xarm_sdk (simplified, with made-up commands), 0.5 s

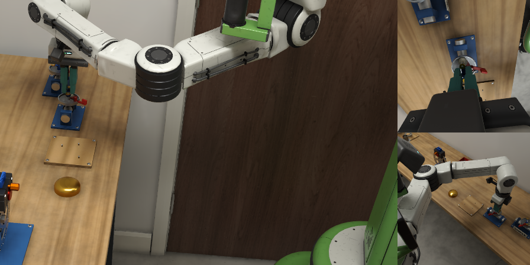R 835 81 93, 0 0 -100, -98 -22 0, 9. Camera 340 1433 936, 9 -83 -55, -97 -19 12
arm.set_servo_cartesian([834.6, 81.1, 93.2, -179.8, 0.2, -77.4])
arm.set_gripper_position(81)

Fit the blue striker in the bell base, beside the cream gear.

arm.set_servo_cartesian([835.0, 81.1, 82.5, -179.8, 0.2, -77.4])
arm.set_gripper_position(0)
